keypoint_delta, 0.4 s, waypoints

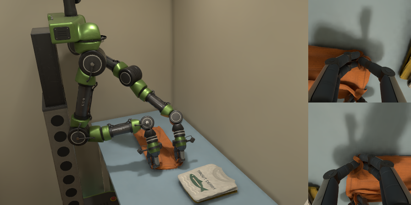R -30 874 1182, -2 100 5, -43 -6 90, 0, tips 0 -7 141, 12 7 144, -12 8 144. L 112 874 1223, -1 100 0, 26 1 -96, 0, tips 0 5 140, 12 -7 144, -12 -6 144. Base. Camera 1693, -1 39 92, 100 3 0

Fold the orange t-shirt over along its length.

R495479512501501499500501499t500518490i500485493m500485493 L500486507501500503501500503t500485491i500513494m500514493 B500499500
